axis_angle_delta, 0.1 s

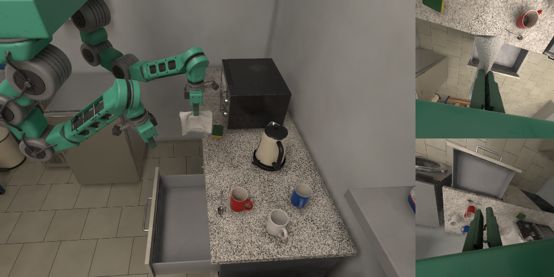R 252 -225 1320, 17 10 -98, -52 85 0, 9. L 412 -39 1308, -1 0 -100, 0 -100 0, 4. Base. Camera 397 -865 1953, 6 73 -69, 100 -7 1

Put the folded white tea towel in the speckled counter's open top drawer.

right position: 0.0 0.0 0.0; gripper: 0.9
left position: 0.0 0.0 0.0; gripper: 0.0
base: -3.4 -4.4 0.0
